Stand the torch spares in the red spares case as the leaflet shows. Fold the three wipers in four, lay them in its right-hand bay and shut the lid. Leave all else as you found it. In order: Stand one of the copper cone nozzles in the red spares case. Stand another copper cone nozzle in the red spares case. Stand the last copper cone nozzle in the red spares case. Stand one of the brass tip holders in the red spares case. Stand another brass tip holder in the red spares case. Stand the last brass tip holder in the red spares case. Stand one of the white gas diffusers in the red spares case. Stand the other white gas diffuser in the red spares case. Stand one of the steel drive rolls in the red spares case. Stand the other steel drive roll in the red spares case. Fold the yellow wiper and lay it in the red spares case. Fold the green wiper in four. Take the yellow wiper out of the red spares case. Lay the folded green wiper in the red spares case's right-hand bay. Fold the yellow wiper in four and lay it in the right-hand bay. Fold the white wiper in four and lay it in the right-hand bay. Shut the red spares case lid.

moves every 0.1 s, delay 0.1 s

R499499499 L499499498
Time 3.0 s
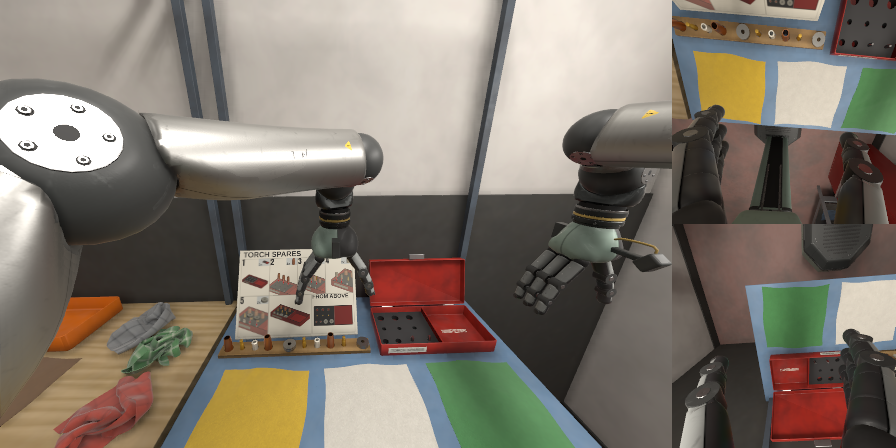C518 R609565343499600500400499495126t500425645i523574647m500574647r477574647e604497267 L499570355500600499600500505126t500576645i523426647m500426647r477426647e459502289 E497518

L496500497
L491501496
R498499498 L485503494e483494498
L481504491e477491495
L477505489e473491494
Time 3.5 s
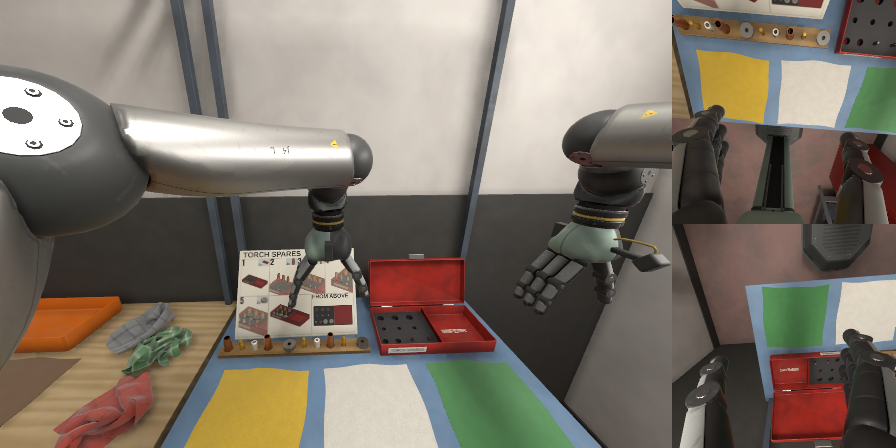C518 R609565343499600500400499495126t500425645i523574647m500574647r477574647e604497267 L494571353500600499600500505126t500576645i523426647m500426647r477426647e451499287 E497518

L473506487e469493495
L468507486
L463509484
L460509483
L460509483
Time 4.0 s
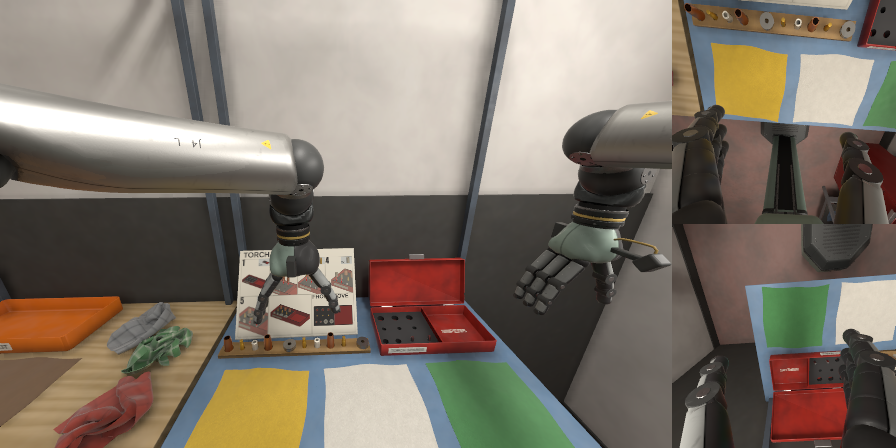C518 R609565343499600500400499495126t500425645i523574647m500574647r477574647e604497267 L477576345501600500600499505126t500576645i523426647m500426647r477426647e429497283 E497518

L460509483
L461509483
L461509483
L461509483
L460510483
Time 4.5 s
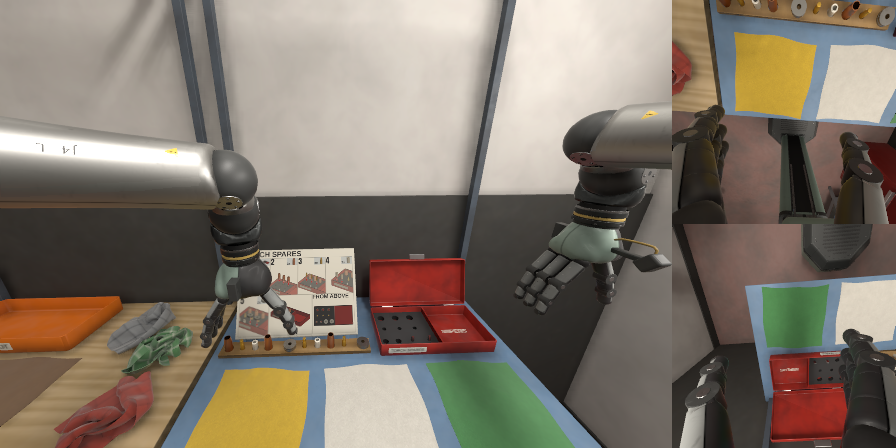C518 R610565343499600500400499495126t500425645i523574647m500574647r477574647e604497268 L456581336501600500600499505126t500576645i523426647m500426647r477426647e409498276 E497518

L460509483
L460509483
L461509482
L461510482
L460510483
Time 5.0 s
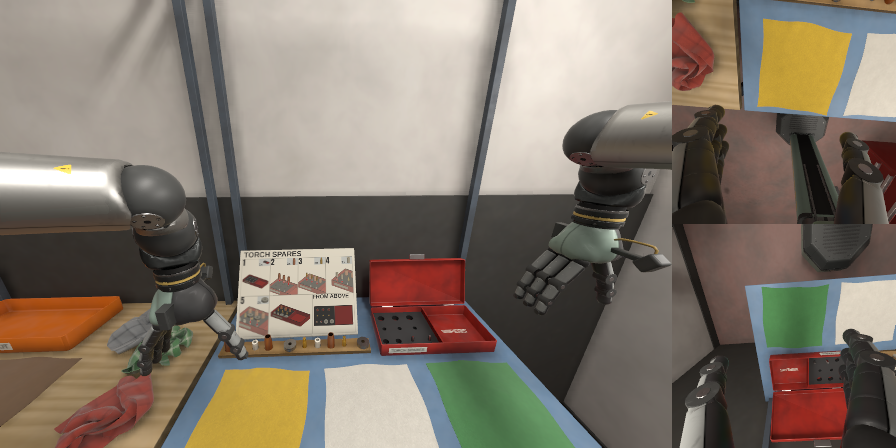C518 R610565343499600500400499495126t500425645i523574647m500574647r477574647e605497268 L435587327501600500600499505126t500576645i523426647m500426647r477426647e391503266 E497518

L461509483500500501500
L461509483
L464509484
L468508486
L473506488
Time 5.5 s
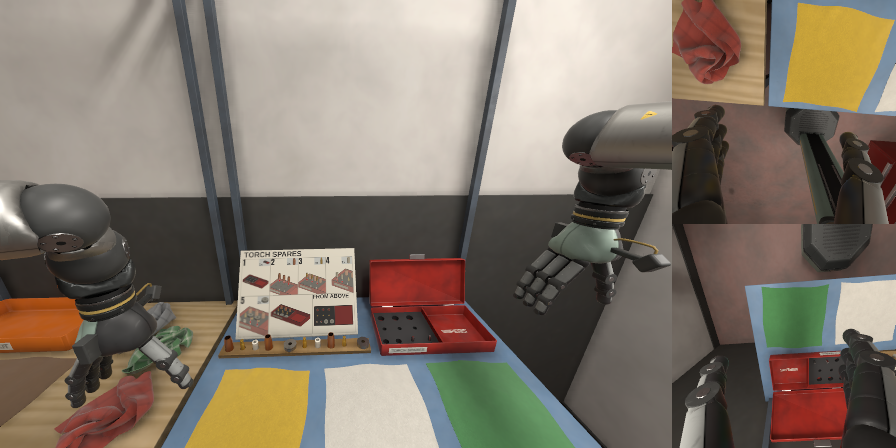C518 R610565343499600500400499495126t500425645i523574647m500574647r477574647e605497268 L415592319501600500600499505126t500576645i523426647m500426647r477426647e377511255 E497518

L477505489
L482504491
L487503493
L492501495
hold
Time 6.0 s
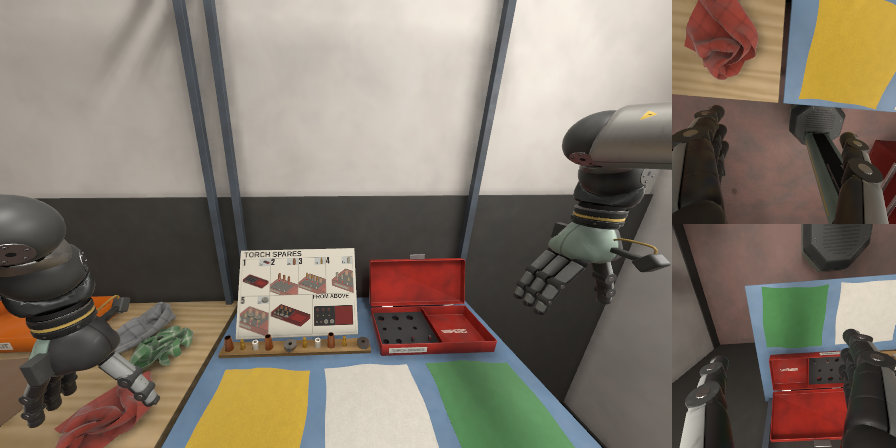C518 R610565343499600500400499495126t500425645i523574647m500574647r477574647e605497268 L406595315501600500600499505126t500576645i523426647m500426647r477426647e372516250 E497518

hold
hold
hold
hold
L500498498
Le503496500
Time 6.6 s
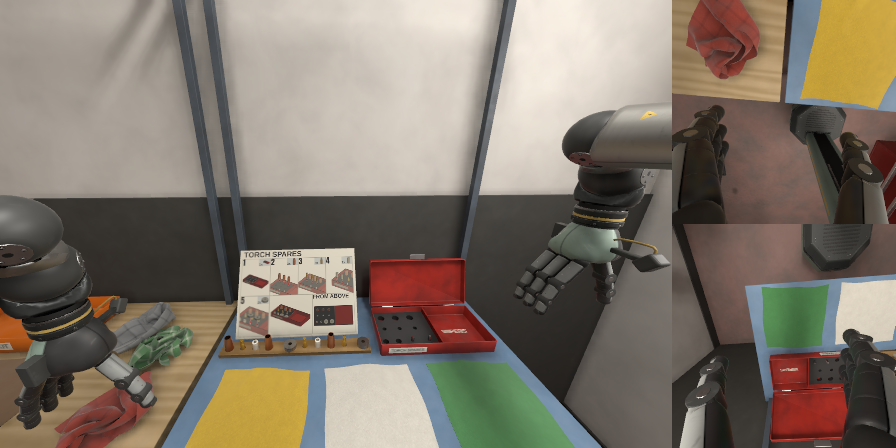C518 R610565343499600500400499495126t500425645i523574647m500574647r477574647e605497268 L406594315500600500600500505126t500576645i523426647m500426647r477426647e372516250 E497518

hold
hold
E500503
E502521
E505551
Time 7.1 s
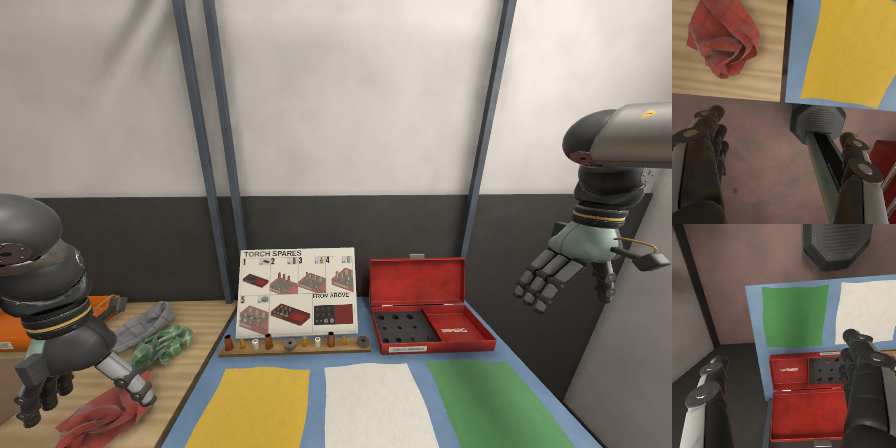C519 R610564343499600500400499495126t500425645i523574647m500574647r477574647e605496268 L406594315500600500600500504126t500576645i523426647m500426647r477426647e373514250 E497519

E508579
E510593
E509585
E506557
hold
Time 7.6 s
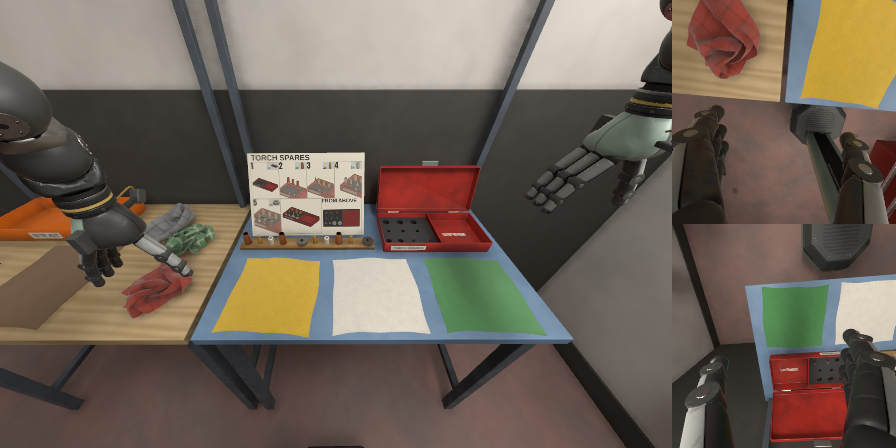C543 R614556341499600500400499499126t500425645i523574647m500574647r477574647e606488266 L410585321500600500600500500126t500576645i523426647m500426647r477426647e374506257 E500543

hold
hold
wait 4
Ri500504498r500504498
Ri500513494r500513494
Ri500519490r500519490
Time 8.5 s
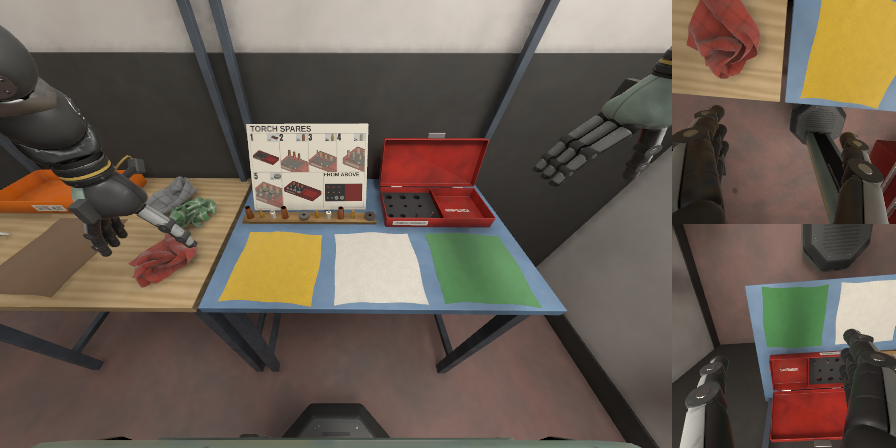C545 R615555341499600500400499499126t500425645i523577645m500574647r477577645e606487266 L410585322500600500600500500126t500576645i523426647m500426647r477426647e374505258 E500545

Ri500524485r500524485
Ri500518487r500518487
hold
Ri500505496r500505496
hold
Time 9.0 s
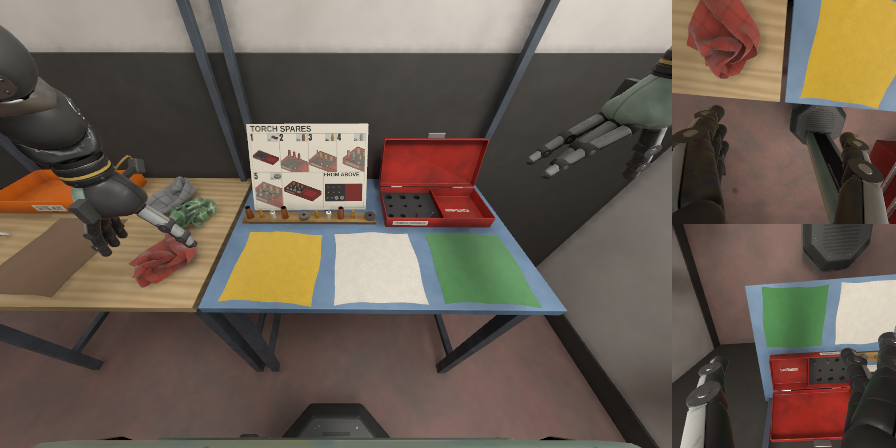C545 R615555341499600500400499499126t500424645i523602629m500574647r477602629e607487266 L410585322500600500600500500126t500576645i523426647m500426647r477426647e374505258 E500545

hold
R500495499e499497502 L500496499e501496502
R500488499e499490502 L500489499e501489502
R500481498e499482502 L500481499e501482501
R500476498e497478502 L500475499e502477501
R500473498e495477503 L500472498e502476501
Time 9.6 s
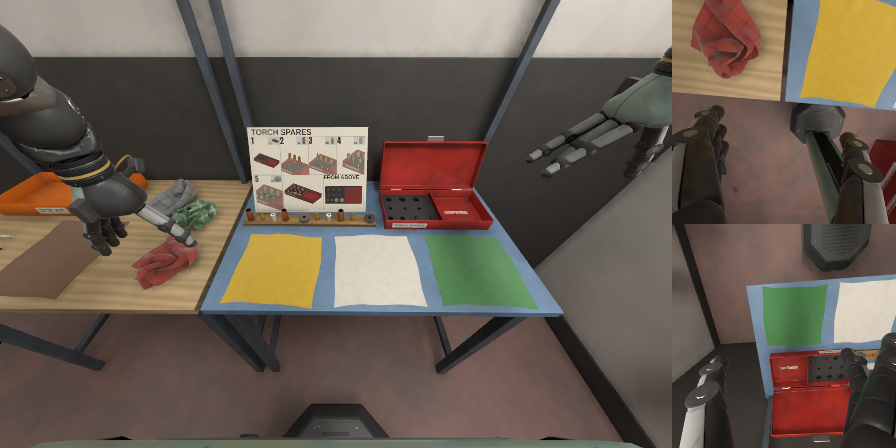C545 R615554341499600500400499499126t500424645i523602629m500574647r477602629e606485266 L410584322500600500600500500126t500576645i523426647m500426647r477426647e374504258 E500545

R500476499e497478503 L500476498e502478501
R500479499e499480503 L500479499e501479502
R500480499e499480503 L500480500e501479502
R500479499e499480502 L501479500e501479502
R500479499e499480502 L501479499e501480502
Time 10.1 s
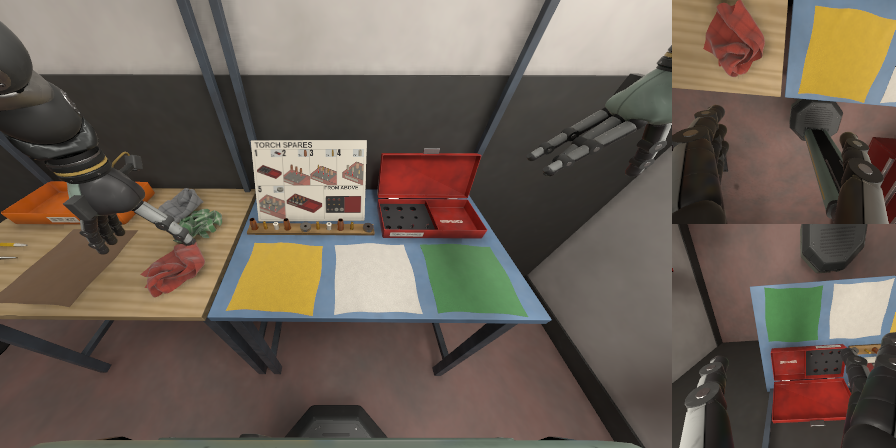C545 R615553341499600500400499499126t500424645i523602629m500574647r477602629e605485266 L410583322500600500600500500126t500576645i523426647m500426647r477426647e374503258 E500545

R501481498e501481502 L500482498e500480502
R500488498e504485501 L500488498e499484502
R500495499
R500499499
hold
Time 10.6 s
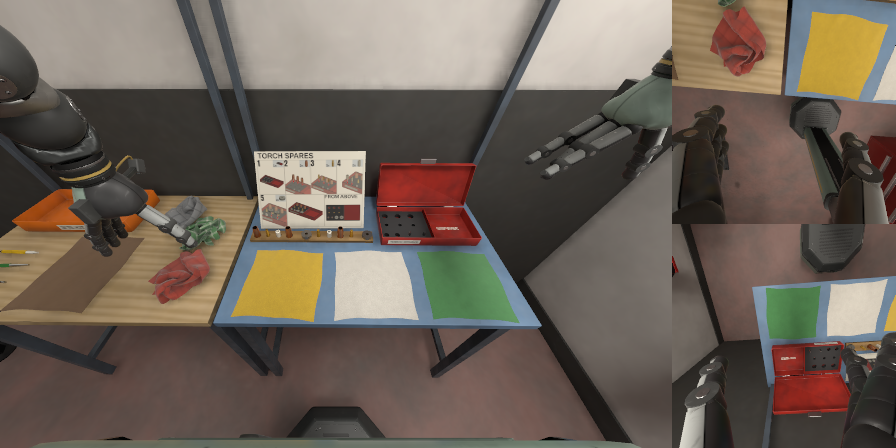C545 R615555341499600500400499499126t500424645i523602629m500574647r477602629e606487266 L410585322500600500600500500126t500576645i523426647m500426647r477426647e374506259 E500545

hold
hold
hold
R501499497
R503499496501501500500
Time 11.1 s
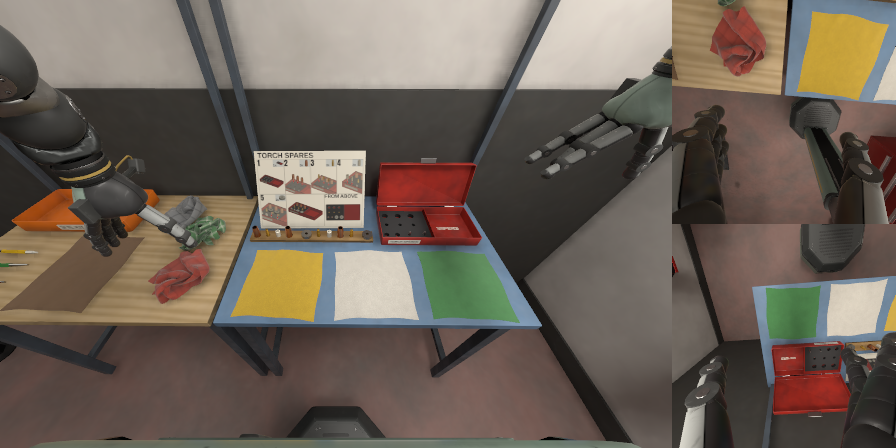C545 R615555341499600500400499499126t500424645i523602629m500574647r477602629e606487266 L410585322500600500600500500126t500576645i523426647m500426647r477426647e374505258 E500545

R506498494
R510497492501502500500
R513497489501503499500
R515498487502503499500
R516498485502503500500
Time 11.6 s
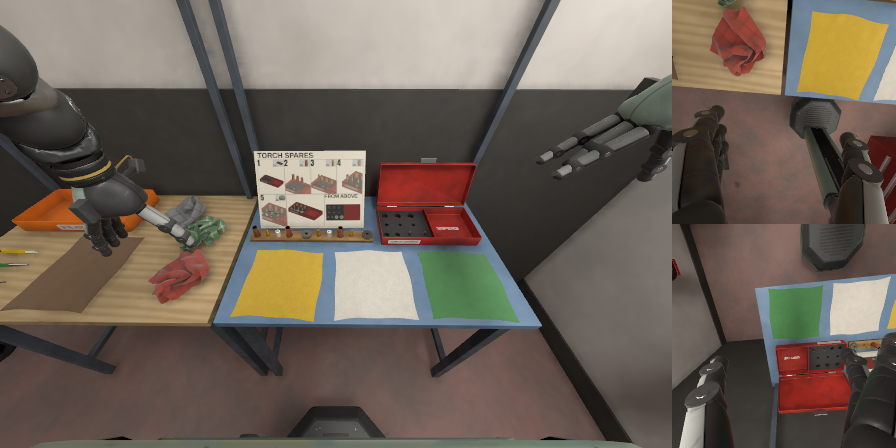C545 R620554337500600502400500503126t500424645i523602629m500574647r477602629e610487260 L410585322500600500600500500126t500576645i523426647m500426647r477426647e374505258 E500545

R518499482502504500500e508500484
R520500481502504500500e509501482
R520502479502504500500e511504481
R520504477502504501500e513506478
R520506476502505501500e514508477
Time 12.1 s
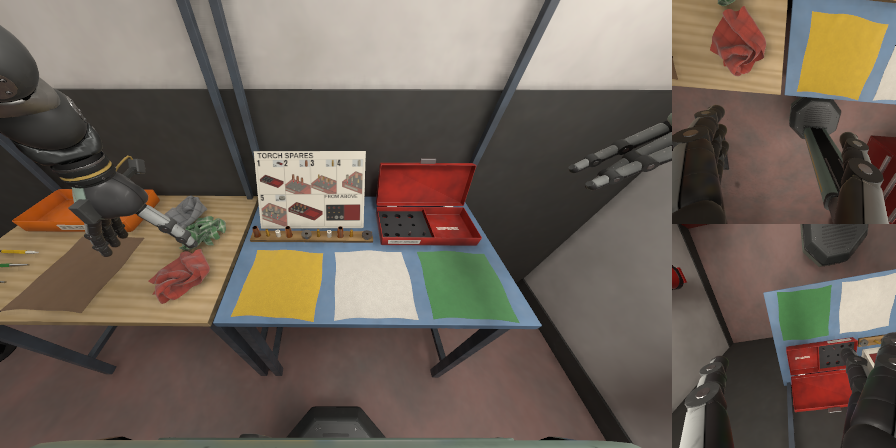C545 R630555328500600506401499510126t500424645i523602629m500574647r477602629e617489249 L410585322500600500600500500126t500576645i523426647m500426647r477426647e374505258 E500545

R519508476502505501500e514510476
R518512475502504502500e515513475
R516515475502503502500e516516475
R513518477502503503500e517519475
R510521478503503503500e517521476
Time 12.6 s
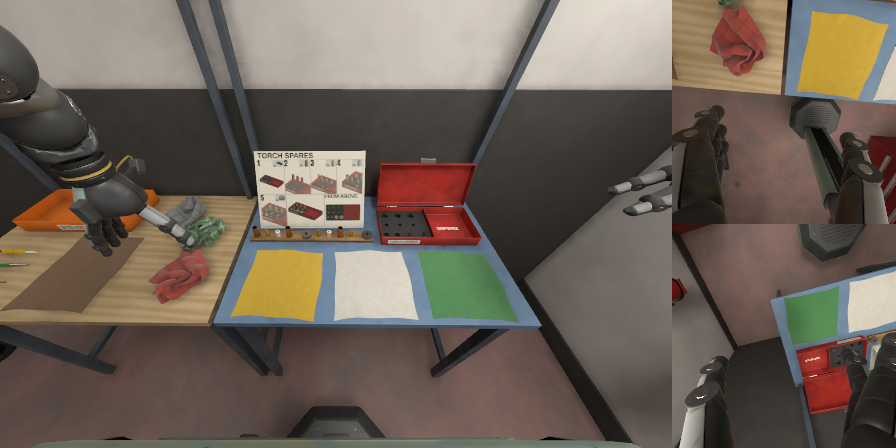C545 R640562315497599511402495517126t500424645i523602629m500574647r477602629e626498234 L410585322500600500600500500126t500576645i523426647m500426647r477426647e374505259 E500545

R506523481502502503500
R501526483502500504500
R497528487503499504500
R493529491503499505500e517532485
R488530495503497505500e517535489
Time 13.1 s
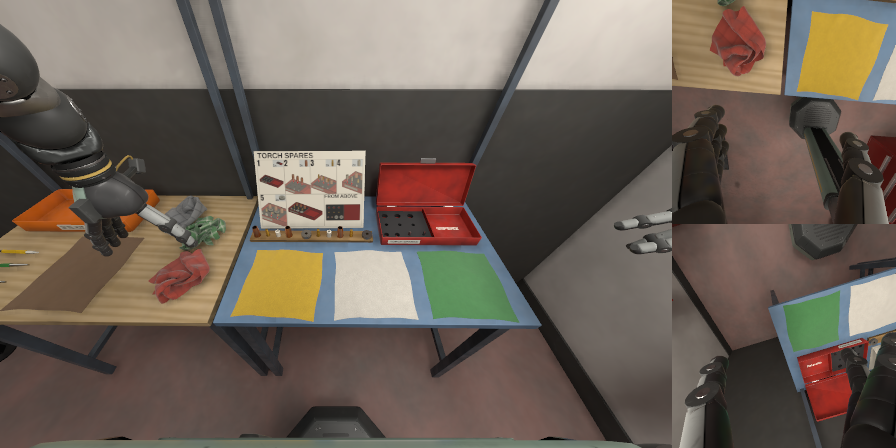C545 R642576307489598517403486518126t500424645i523602629m500574647r477602629e635513223 L410585322500600500600500500126t500576645i523426647m500426647r477426647e374505259 E500545

R484533499503495506500e517538495
R480537504503493507500e517541502
R476541510503490509500e516542509
R471543516503487510500e515543517
R465541520503486510500e513544523
